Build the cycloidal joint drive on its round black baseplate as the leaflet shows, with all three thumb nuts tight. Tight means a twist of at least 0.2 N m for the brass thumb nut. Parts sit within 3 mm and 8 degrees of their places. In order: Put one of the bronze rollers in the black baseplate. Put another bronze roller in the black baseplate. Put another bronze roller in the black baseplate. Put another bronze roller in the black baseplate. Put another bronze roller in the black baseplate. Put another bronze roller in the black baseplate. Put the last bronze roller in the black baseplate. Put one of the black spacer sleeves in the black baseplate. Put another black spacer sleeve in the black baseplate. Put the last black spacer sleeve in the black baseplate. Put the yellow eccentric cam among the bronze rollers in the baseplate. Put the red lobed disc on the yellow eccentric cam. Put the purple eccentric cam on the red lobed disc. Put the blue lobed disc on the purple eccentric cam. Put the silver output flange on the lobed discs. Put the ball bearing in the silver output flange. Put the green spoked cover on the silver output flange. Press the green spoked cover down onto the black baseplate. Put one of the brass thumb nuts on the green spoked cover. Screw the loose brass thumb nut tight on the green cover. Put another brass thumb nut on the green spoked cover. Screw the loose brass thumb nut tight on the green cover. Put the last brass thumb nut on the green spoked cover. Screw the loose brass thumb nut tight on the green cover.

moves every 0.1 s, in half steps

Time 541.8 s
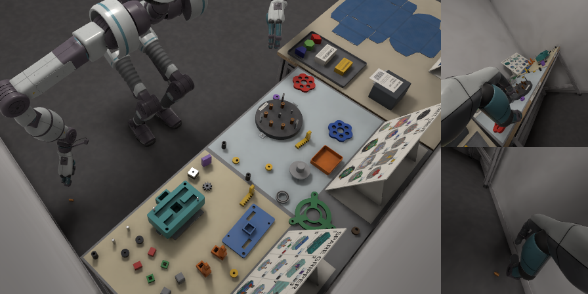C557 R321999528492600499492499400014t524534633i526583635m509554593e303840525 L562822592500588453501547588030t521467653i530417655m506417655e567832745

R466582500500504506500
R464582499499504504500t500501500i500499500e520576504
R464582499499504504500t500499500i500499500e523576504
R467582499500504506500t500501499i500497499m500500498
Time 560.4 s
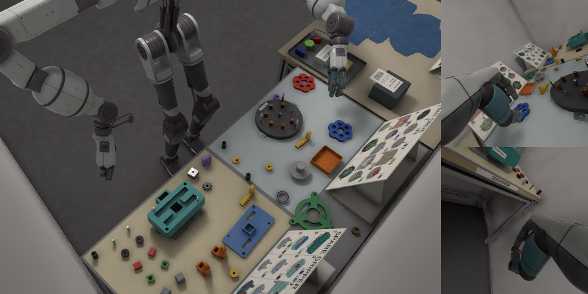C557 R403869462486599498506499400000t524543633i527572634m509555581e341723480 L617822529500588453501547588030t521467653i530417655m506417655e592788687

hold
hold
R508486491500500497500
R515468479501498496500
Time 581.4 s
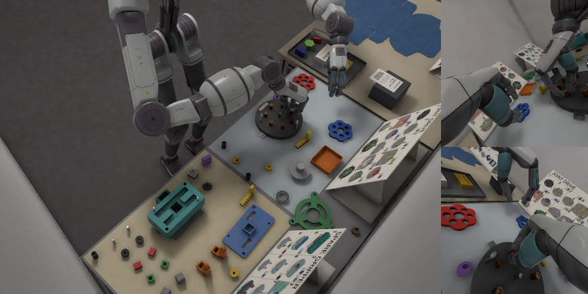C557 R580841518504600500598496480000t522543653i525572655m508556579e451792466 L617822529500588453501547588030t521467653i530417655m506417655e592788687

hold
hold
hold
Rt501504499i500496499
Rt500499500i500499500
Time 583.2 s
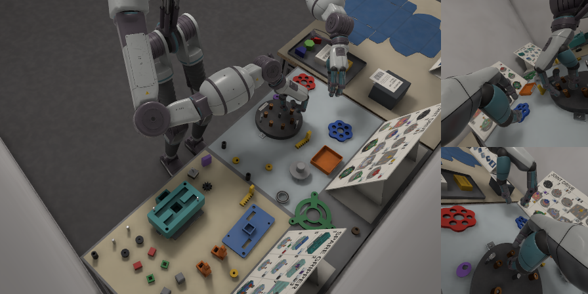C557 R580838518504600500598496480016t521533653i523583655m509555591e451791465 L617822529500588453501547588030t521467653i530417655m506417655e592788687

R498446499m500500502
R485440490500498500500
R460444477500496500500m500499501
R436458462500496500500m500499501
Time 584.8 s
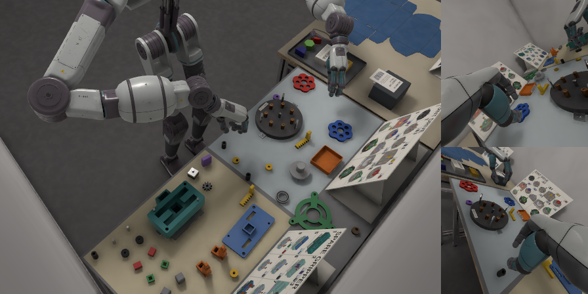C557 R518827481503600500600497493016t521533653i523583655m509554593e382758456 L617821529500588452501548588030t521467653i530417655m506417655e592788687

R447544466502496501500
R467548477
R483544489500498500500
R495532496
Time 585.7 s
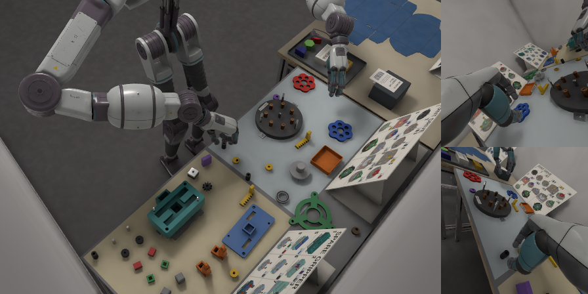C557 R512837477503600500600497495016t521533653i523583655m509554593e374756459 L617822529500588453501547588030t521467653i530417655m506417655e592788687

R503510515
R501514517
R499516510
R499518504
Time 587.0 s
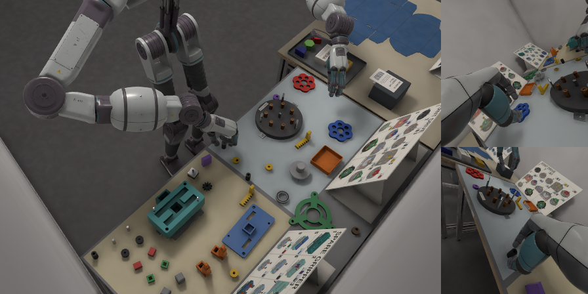C557 R512844480503600500600497495016t521533653i523583655m509554593e376760460 L617822529500588453501547588030t521467653i530417655m506417655e592788687

Rt500507500i500494500
Rt500504500i500494500
Rt500504500i500494500
Rt500503500
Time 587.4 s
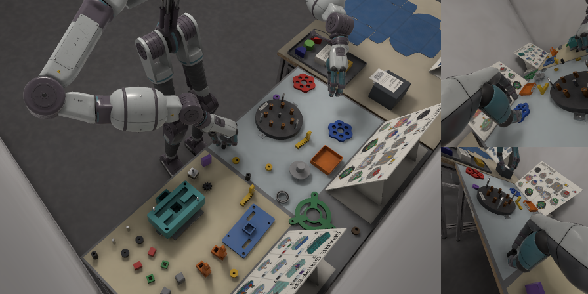C557 R512844480503600500600497495006t521538653i524576655m509554593e376760460 L617822529500588453501547588030t521467653i530417655m506417655e592788687

Rt500504500
Rt500499500i500497499
Rt500503499i501494498m500500499
Rt501506498i502491497m500499496
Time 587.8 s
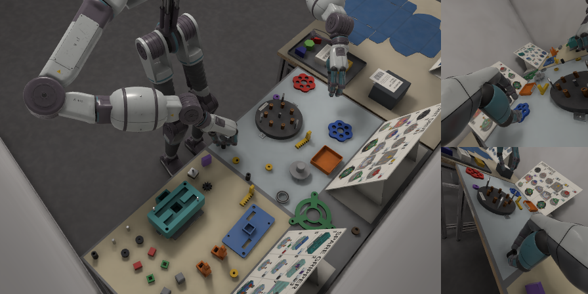C557 R512844480503600500600497495004t521539653i524573655m509554592e376760460 L617822529500588453501547588030t521467653i530417655m506417655e592788687

Rt501509497i501491497
R500494500i501492498m500500496
R500480500m500500496
R500464500500498500500t501508498m500500496
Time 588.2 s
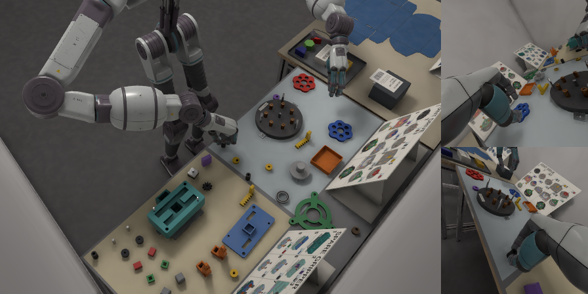C557 R512842480504600500600496495003t521540652i524573655m509554587e375760460 L617822529500588453501547588030t521467653i530417655m506417655e592788687

R500448500m500500496
R510436506
R526428519m500500496e521484484
R546434536502498501500e548500477
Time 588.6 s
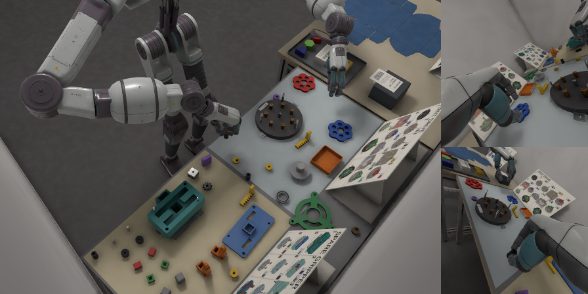C557 R515830482504600500600496495003t521540652i524573655m509554583e376756458 L617822529500588453501547588030t521467653i530417655m506417655e592788687

R565446550502496501500m500500496e573520475
R580464560500496500500e593538476
R585478564500496500500m500501498
R582490564
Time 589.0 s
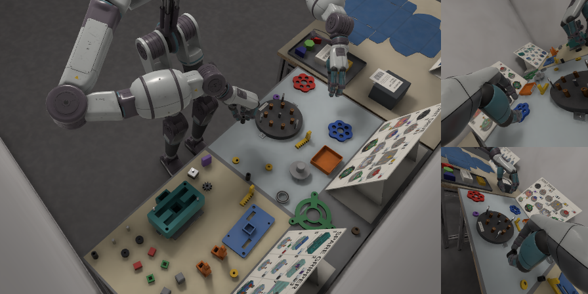C557 R532821495503600501600497498003t521540652i524573655m509555579e394762453 L617822529500588453501547588030t521467653i530417655m506417655e592788687

R578496560500498500500
R567500554498498499500
R556504545498498499500e577530499
R543510533
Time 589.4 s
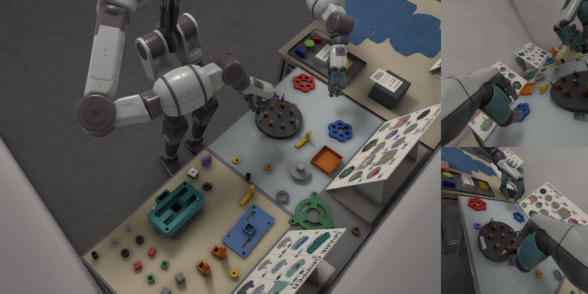C557 R544821505503600500600497499003t521540652i524573655m509555579e413771452 L617822529500588453501547588030t521467653i530417655m506417655e592788687

R526516522
R514514512
hold
hold
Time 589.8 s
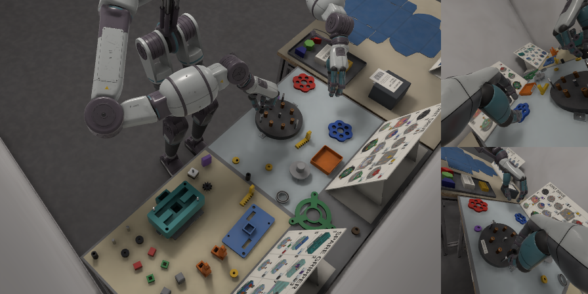C557 R548824508503600500600497500003t521540652i524573655m509555579e418774453 L617822529500588453501547588030t521467653i530417655m506417655e592788687

hold
R500500500500498500500
hold
hold
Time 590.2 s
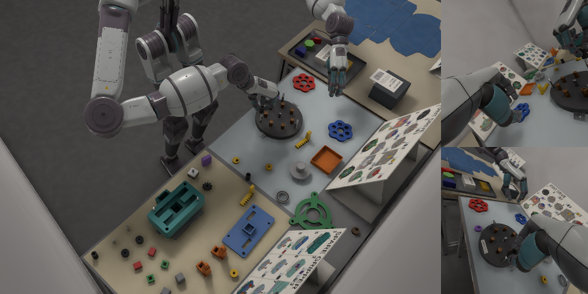C557 R548824508503600500600497500003t521540652i524573655m509555579e418774453 L617822529500588453501547588030t521467653i530417655m506417655e592788687

R504502498
R505504497
R504508498
R503510500
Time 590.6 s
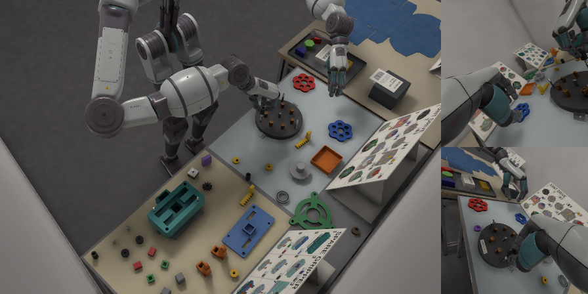C557 R549825507503600500600497500003t521540652i524573655m509555579e419774453 L617822529500588453501547588030t521467653i530417655m506417655e592788687

R500512500
R500510500
R500508500
R500502500
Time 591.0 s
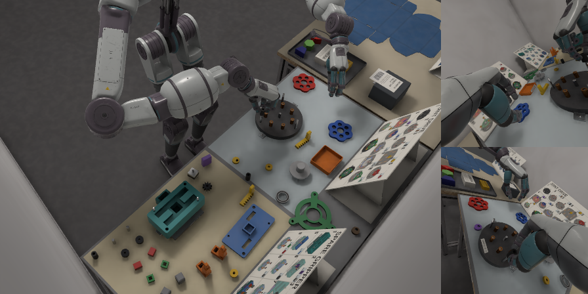C557 R549827507503600500600497501003t521540652i524573655m509555579e418775454 L617822529500588453501547588030t521467653i530417655m506417655e592788687

hold
hold
R500510500
R500518500
R500524500
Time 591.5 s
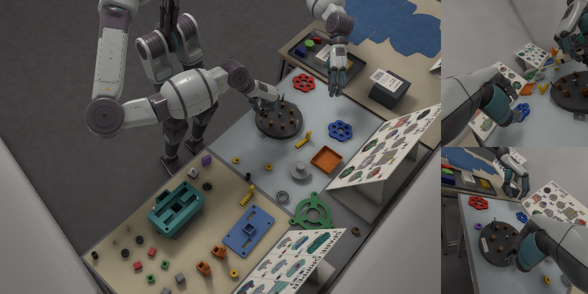C557 R549829507503600500600497500003t521540652i524573655m509555579e418776454 L617822529500588453501547588030t521467653i530417655m506417655e592788687

R500522500
R500524500
R500522500
R500522500
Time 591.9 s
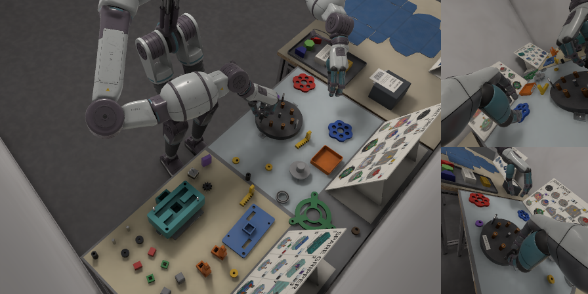C557 R549833507503600500600497501004t521540652i524573655m509555579e418778455 L617822529500588453501547588030t521467653i530417655m506417655e592788687

R500522500
R500524500
R500522500
R500516500e500502500
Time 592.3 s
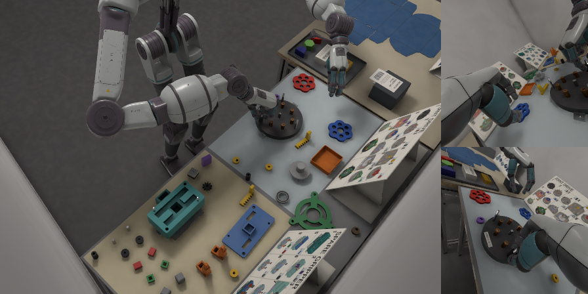C557 R549838507503600500600497501004t521540652i524573655m509555579e417780456 L617822529500588453501547588030t521467653i530417655m506417655e592788687

R501510498e501498498
hold
hold
hold
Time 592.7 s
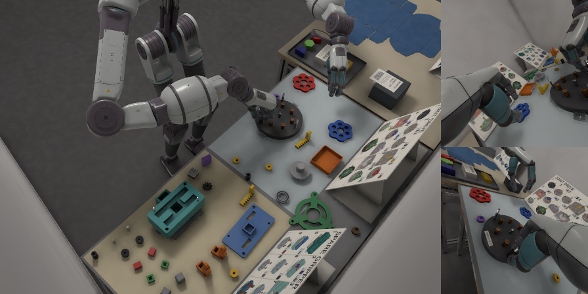C557 R549839507503600500600497501004t522539653i524572655m509555579e417780456 L617822529500588453501547588030t521467653i530417655m506417655e592788687

Rt501506499i501494498m500501500
Rt500502500i500498500
Rt500499500i500501500m500499500
Rm500499500
Ri500501500
Rt500499500i500501500
Rt500497500i499503500
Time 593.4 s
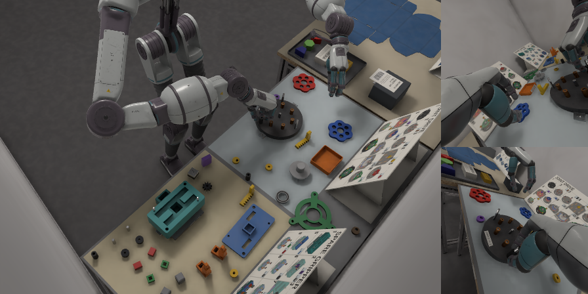C557 R549839507503600500600497501006t522537653i524574655m509555579e417780456 L617822529500588453501547588030t521467653i530417655m506417655e592788687

Rt500493500i499508500m500500502
Ri499508500m500499505
Rt500497500i499506500m500500510
Rt500501500
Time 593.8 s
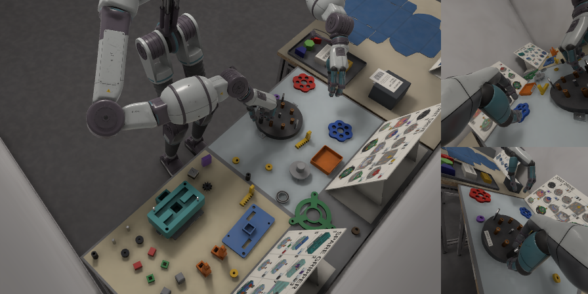C557 R549839507503600500600497501016t521531653i523582655m509554584e417780456 L617822529500588453501547588030t521467653i530417655m506417655e592788687

Rm500500506
R500498500m500499504
R500484500m500500503
R500466500m500501502
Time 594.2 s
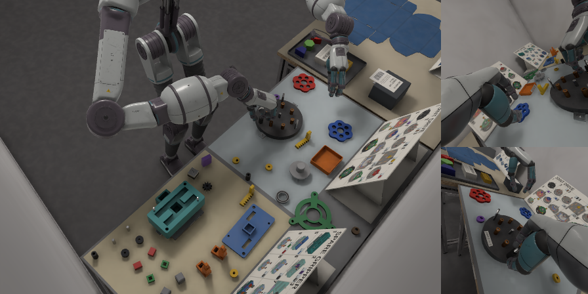C557 R549838507503600500600497501015t522533653i523583655m509553591e417780456 L617822529500588453501547588030t521467653i530417655m506417655e592788687

R498448496500502500500
R496440486500504500500
R490444453500510500500
R480460421500512500500
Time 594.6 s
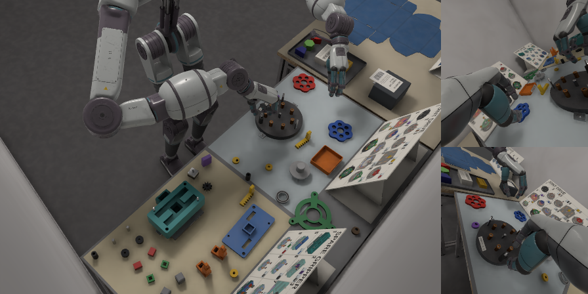C557 R549828505504600500600496498016t522533653i523583655m509554592e416775454 L617822529500588453501547588030t521467653i530417655m506417655e592788687

R472478396502514501500e445452488
R470492389502516501500e442456491
R473498386500516500500e446464496
R473502389500516500500e450470500
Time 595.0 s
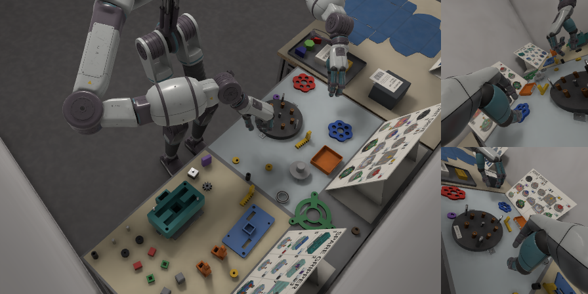C557 R542824481503600500599497486016t522533653i523583655m509554592e404766452 L617822529500588453501547588030t521467653i530417655m506417655e592788687

R475500387498516499500
R473504389500516500500
R471514392500514500500
R474522397500514500500
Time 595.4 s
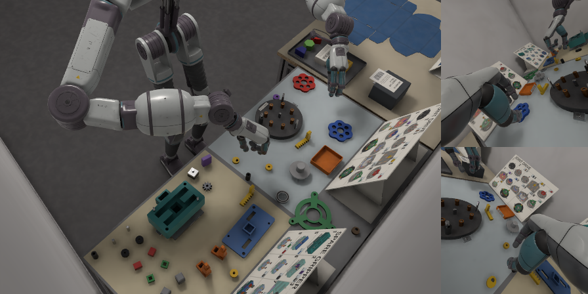C557 R537825458503600500597497475016t522533653i523583655m509554592e395761452 L617822529500588453501547588030t521467653i530417655m506417655e592788687

R480538418499514502500
R485548440497512500500
R491550467497508500500
R496542483498506499500e500510503
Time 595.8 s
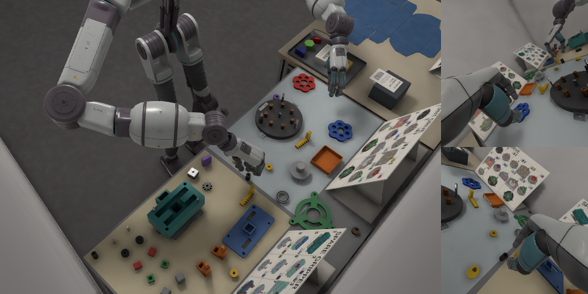C557 R533834444503600499595497468016t521533653i523583655m509554592e393763454 L617822529500588453501547588030t521467653i530417655m506417655e592788687

R498526496
hold
R500500500
hold
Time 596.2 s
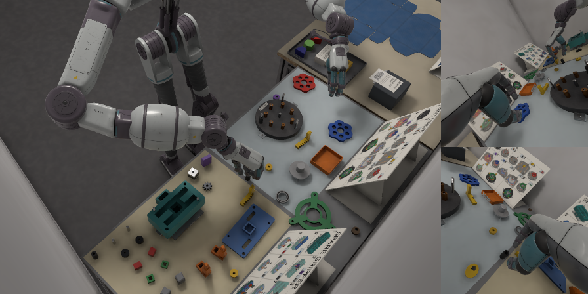C557 R533838443503600499594497466016t521533653i523583655m509554592e393763454 L617822529500588453501547588030t521467653i530417655m506417655e592788687

R500502503
R504504508
R506510515500502500500
R506514515
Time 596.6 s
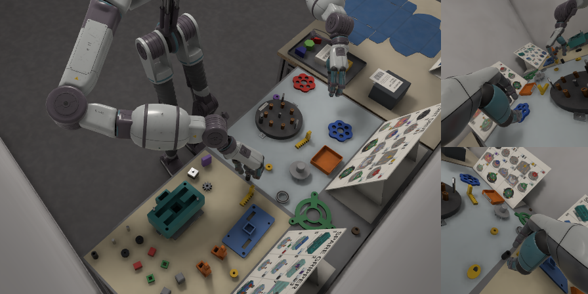C557 R534839445503600499594497466016t521533653i523583655m509554592e394764454 L617822529500588453501547588030t521467653i530417655m506417655e592788687

R505516509
R505516504
R502520501
R500518500
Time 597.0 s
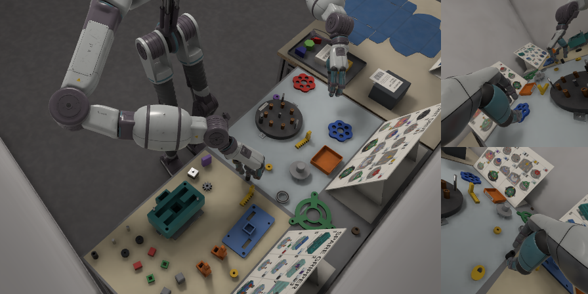C557 R534842446503600499594497465016t521533653i523583655m509554592e395766455 L617822529500588453501547588030t521467653i530417655m506417655e592788687

R500514500
R500508500
R500506500
hold
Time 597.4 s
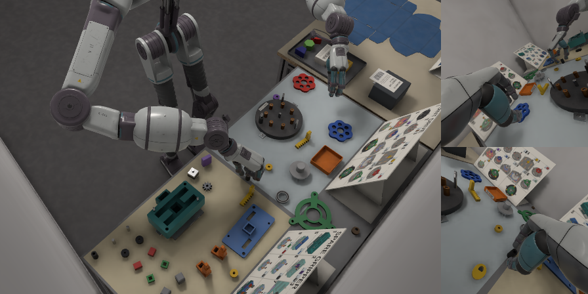C557 R534844446503600499594497465016t521533653i523583655m509554592e395767455 L617822529500588453501547588030t521467653i530417655m506417655e592788687

hold
hold
Rt500502500i501496500
Rt500506500i501494500
Rt500509500
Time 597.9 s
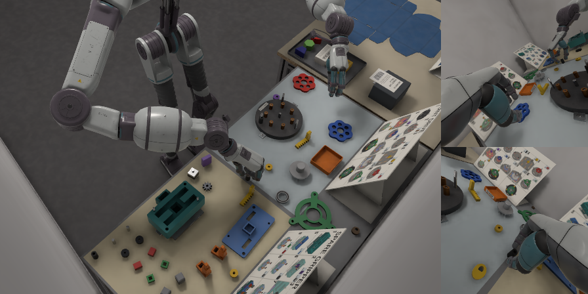C557 R534845446503600499594497465010t522536653i524579655m509554592e395768455 L617822529500588453501547588030t521467653i530417655m506417655e592788687

Rt500503500i501494500
Rt500503500i500496500
Rt500499500i500498499
Rt500504499i500496498m500500499
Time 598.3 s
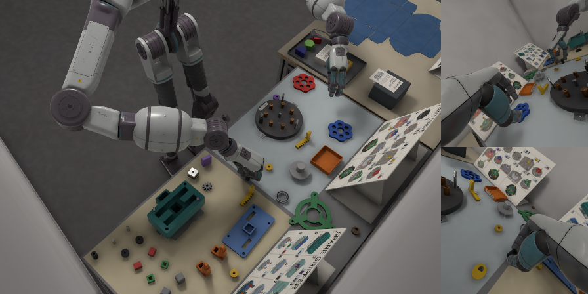C557 R534844446503600499594497465005t522539653i524575655m509554592e395768455 L617822529500588453501547588030t521467653i530417655m506417655e592788687

Rt500508498i501493498m500499496
R498492499t501509498i501493498
R498478499i501493498m500500496
R500460500i501492498m500500496
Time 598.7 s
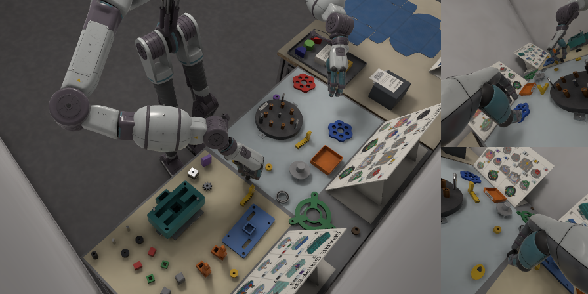C557 R534841446503600499594496465003t521541653i524574654m509554588e394767455 L617822529500588453501547588030t521467653i530417655m506417655e592788687

R502446504m500500496
R511432515502498501500m500500496
R525424529e520478485
R544432550500498500500i501493498m500500496e541488485
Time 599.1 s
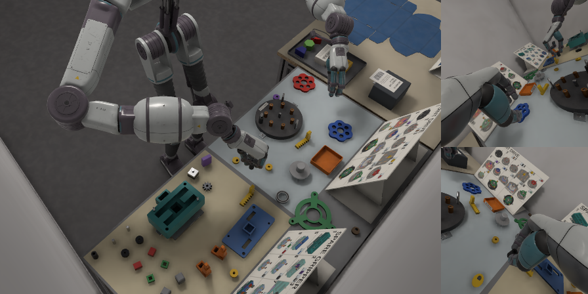C557 R538827450503600499594497466003t521540653i524574655m509554583e396763453 L617822529500588453501547588030t521467653i530417655m506417655e592788687

R561450567
R569468579500498500500
R574482583m500501498
R576492584499498502500e591530498
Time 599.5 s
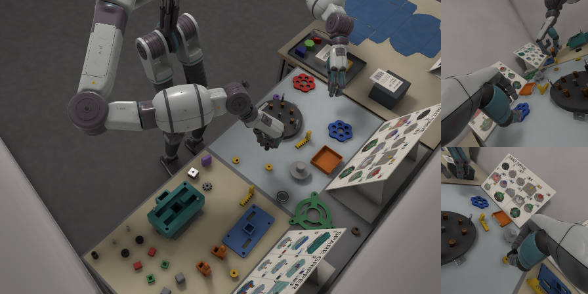C557 R552821466503600499594497467003t521540653i524574655m509555580e410766451 L617822529500588453501547588030t521467653i530417655m506417655e592788687

R574498586e595528502
R574498586500496500500e594530506
R574500586e596532510
R572500582e595530514
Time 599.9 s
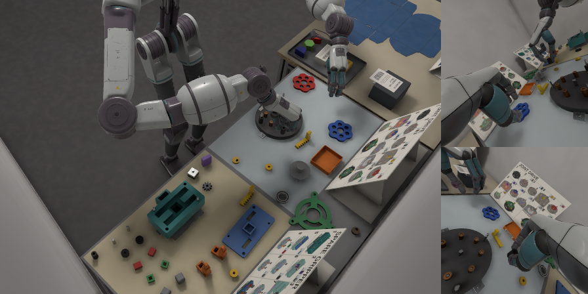C557 R568821484503600499595497469003t521540653i524574655m509555579e430773452 L617822529500588453501547588030t521467653i530417655m506417655e592788687

R569498579500498500500e591524519
R561502570e580520520
R551506558e565518518
R535512542
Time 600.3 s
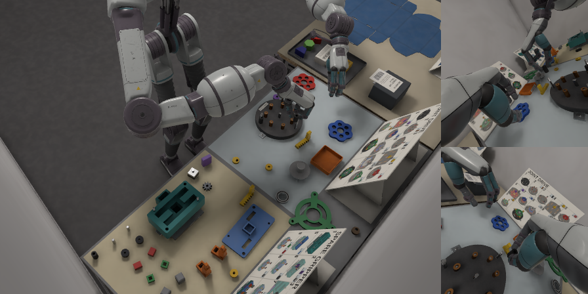C557 R580822498502600499595498470003t521540653i524574655m509555579e447777456 L617822529500588453501547588030t521467653i530417655m506417655e592788687

R524514528
R511516515
hold
R500502500500498497500
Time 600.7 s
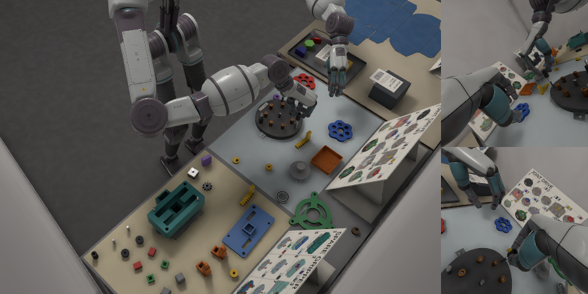C557 R582824500503600499595497470003t521540653i524574655m509555579e451780458 L617822529500588453501547588030t521467653i530417655m506417655e592788687

hold
R500500500500500500500
R500502500
hold
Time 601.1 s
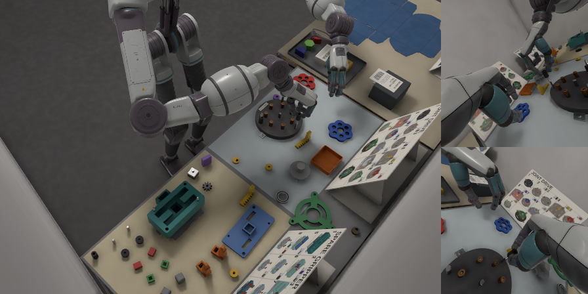C557 R582824500503600499595497470003t521540653i524574655m509555579e451780458 L617822529500588453501547588030t521467653i530417655m506417655e592788687

R498506499
R498508499
R500512500
R500512500t502509498m500501499
